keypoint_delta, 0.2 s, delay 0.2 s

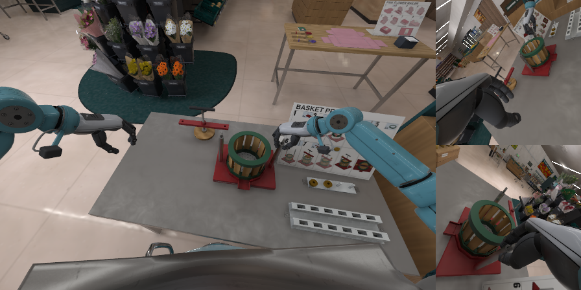R 247 496 374, -3 100 2, -78 -3 63, 10, tips 15 33 124, 25 57 126, 6 59 125. L -286 384 290, 0 100 0, -67 0 -74, 34, tips 15 -22 124, 24 -72 125, 6 -72 125. Base. Head -3 53. Camera 696, 0 80 60, 100 0 0

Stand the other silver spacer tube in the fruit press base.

R500499500496499503503500497t500500500i500501500 L500500500503500503497500497t500501500i500500500m500501500 B500500500
